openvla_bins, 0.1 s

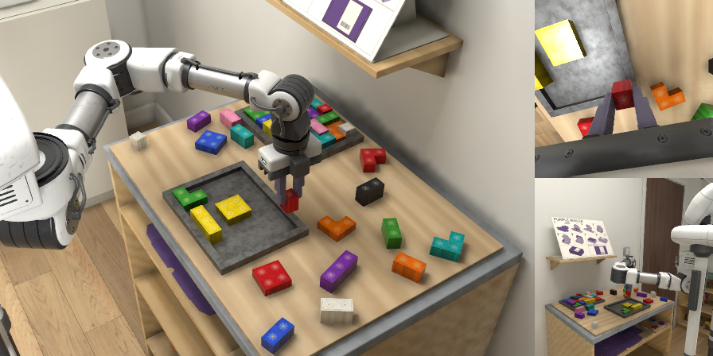R 43 31 1265, 1 76 65, 87 -33 37, 26. Base. Camera 953, 0 -76 -65

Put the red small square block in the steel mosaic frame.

119 123 138 128 126 127 34 128 128 128
